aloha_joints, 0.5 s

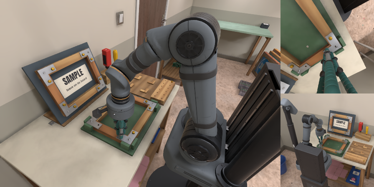R joints -89 89 13 124 -13 50 70, 348 156 46, 1 0 -100, -99 -12 -1, 11. Torso joints 700. Base. Camera 124 487 582, 32 -72 -62, -89 -46 7
[-1.554, 1.559, 0.231, 2.160, -0.223, 0.864, 1.218, 0.09, 0.700, 0.000, 0.000, 0.000]

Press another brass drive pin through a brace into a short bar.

[-1.555, 1.563, 0.250, 2.174, -0.214, 0.830, 1.223, 0.00, 0.699, 0.000, 0.000, 0.000]
